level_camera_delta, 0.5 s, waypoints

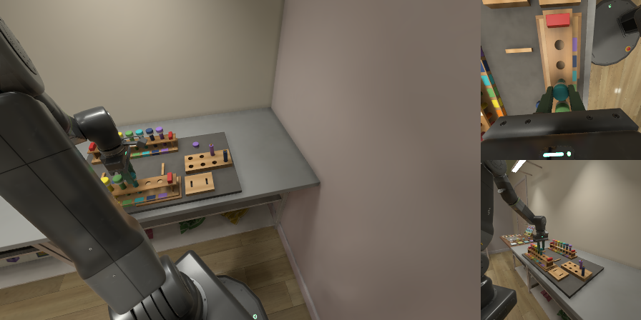R -382 529 439, 0 100 0, 27 0 -96, 28. Base. Camera 654, 0 71 70, 100 0 0

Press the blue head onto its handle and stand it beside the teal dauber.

R500498500500500500514 B500500500
